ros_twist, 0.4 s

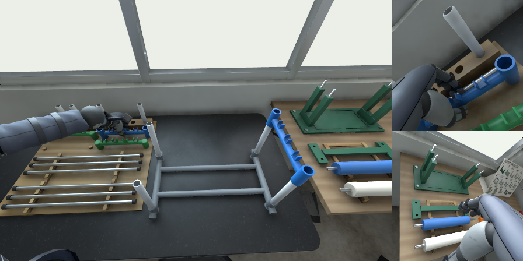R 381 -440 343, 0 0 -100, 88 -48 0, 96, tips 15 -12 123, 21 106 124, 4 106 125, -13 107 122, -28 104 102. L 582 380 43, 0 0 -100, -99 -13 0, 17, tips 15 -30 125, 24 -63 125, 6 -62 125, -10 -40 66, -21 -39 59. Base. Head 6 49. Camera 128 8 609, 66 6 -75, 10 -100 0

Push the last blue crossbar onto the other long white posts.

right_twist: {linear: {x: 0.000, y: 0.000, z: 0.000}, angular: {x: 0.00, y: 0.00, z: 0.00}}
right_gripper: {position: 0.096}
right_thumb: {thumb_x: 0.000, thumb_y: 0.000, thumb_z: 0.000}
right_index: {index_x: 0.000, index_y: 0.000, index_z: 0.000}
right_middle: {middle_x: 0.000, middle_y: 0.000, middle_z: 0.000}
right_ring: {ring_x: 0.000, ring_y: 0.000, ring_z: 0.000}
right_little: {little_x: 0.000, little_y: 0.000, little_z: 0.000}
left_twist: {linear: {x: 0.000, y: 0.000, z: 0.000}, angular: {x: 0.00, y: 0.00, z: 0.00}}
left_gripper: {position: 0.001}
left_thumb: {thumb_x: 0.003, thumb_y: -0.022, thumb_z: -0.008}
left_index: {index_x: -0.002, index_y: 0.006, index_z: -0.004}
left_middle: {middle_x: 0.000, middle_y: 0.007, middle_z: -0.004}
left_ring: {ring_x: 0.000, ring_y: 0.001, ring_z: -0.004}
left_little: {little_x: -0.001, little_y: -0.001, little_z: -0.005}
cmd_vel: {linear: {x: 0.000, y: 0.000}, angular: {z: 0.000}}
head: {pan: 0.00, tilt: 0.00}
